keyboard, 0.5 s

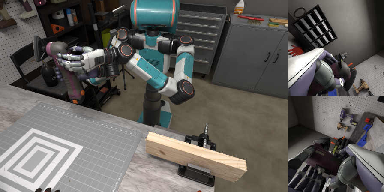R -297 356 570, -21 -35 -91, -98 1 22, 66, tips 15 7 122, 21 88 123, 4 88 123, -12 89 120, -28 89 104. L -281 275 568, -98 -16 13, 13 -1 99, 51, tips 14 -15 122, 20 -81 123, 3 -82 123, -13 -83 119, -29 -78 107. Camera 634, 1 64 76, 100 -1 0

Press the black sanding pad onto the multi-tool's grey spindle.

R> d1 x10 thumb 0 5 0 index 0 -4 0 middle 0 -5 0 ring 0 -4 0 little 1 -4 1 L> d1 x15
